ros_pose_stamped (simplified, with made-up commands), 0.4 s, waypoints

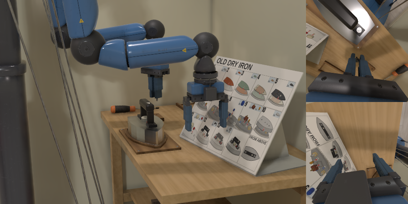R 420 -300 912, 0 1 -100, -100 0 0, 94. L 380 90 928, 0 0 -100, -51 86 0, 14. Base. Camera -77 -1615 1296, 25 94 -22, 97 -26 -3
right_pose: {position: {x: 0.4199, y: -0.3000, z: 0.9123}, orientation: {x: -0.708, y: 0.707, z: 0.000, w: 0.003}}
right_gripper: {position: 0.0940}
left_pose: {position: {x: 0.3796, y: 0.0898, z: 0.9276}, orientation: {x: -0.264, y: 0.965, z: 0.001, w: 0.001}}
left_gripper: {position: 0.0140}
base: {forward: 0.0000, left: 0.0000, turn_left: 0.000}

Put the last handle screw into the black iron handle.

right_pose: {position: {x: 0.4201, y: -0.3000, z: 0.9120}, orientation: {x: -0.708, y: 0.707, z: 0.000, w: 0.003}}
left_pose: {position: {x: 0.3509, y: 0.0032, z: 0.9635}, orientation: {x: -0.474, y: 0.880, z: 0.001, w: 0.001}}
left_gripper: {position: 0.0002}
base: {forward: 0.0001, left: 0.0001, turn_left: 0.000}
